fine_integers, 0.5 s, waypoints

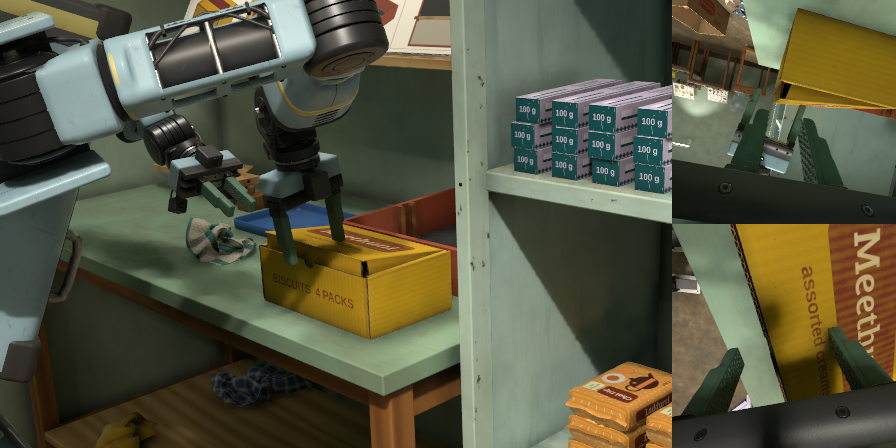R 434 -38 113, 14 3 -99, 94 30 14, 80. L 375 137 142, 28 -87 -41, 95 31 -1, 30. Base. Camera -43 -1343 521, 35 90 -26, 92 -38 -6
43365,-3797,11257,17906,24590,1680,8016,37502,13678,14175,12183,16950,-8071,2958,0,0,0

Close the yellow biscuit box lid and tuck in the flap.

43290,-3921,9922,17958,24590,1734,8012,37514,13646,14152,12288,16913,-8015,2958,-3,36,-2
